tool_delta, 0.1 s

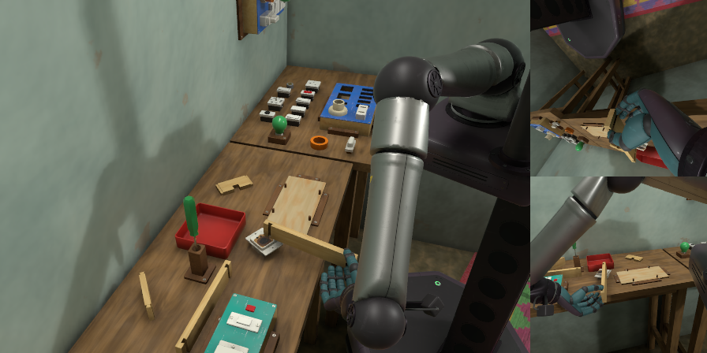R 145 639 572, -7 0 100, 0 100 0, 32, tips 16 22 124, 20 70 126, 4 69 125, -12 61 121, -28 66 109. Camera 682, -1 60 80, 100 2 0

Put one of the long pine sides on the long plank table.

R497498493497490500485t501520494i500484496m500496499r500500500l500501500
